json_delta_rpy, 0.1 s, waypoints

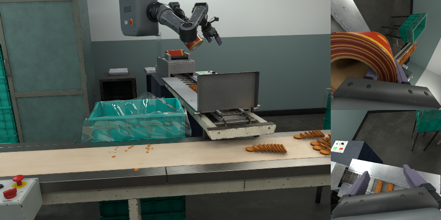R 408 -350 1337, 66 14 -74, 6 -99 -14, 94. L 484 4 1386, 34 -58 -74, 37 -64 67, 34. Base. Camera -924 -1953 1472, 47 83 -29, 86 -50 -3

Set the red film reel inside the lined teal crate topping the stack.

{"right": {"position": {"x": -0.2, "y": -0.1, "z": -0.1}}, "left": {"position": {"x": -1.6, "y": 0.5, "z": 2.7}, "rotation": {"roll": -0.4, "pitch": -0.2, "yaw": 0.6}, "grip": 0.01}, "base": {"forward": -53.5, "left": -55.8, "turn_left": -7.9}}
